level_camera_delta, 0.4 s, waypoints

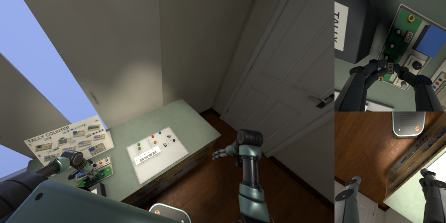R 347 650 247, 0 100 0, -97 0 23, 126, tips 0 -75 146, 12 74 147, -12 74 147. L -479 807 219, 3 100 -2, -76 3 65, 12, tips 0 14 144, 12 -15 146, -12 -14 146. Base. Head 14 46. Camera 1664, 0 72 69, 100 0 0

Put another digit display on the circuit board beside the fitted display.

R500500500 L457521493500541500489t500472484i500522490m500524488 B500500500
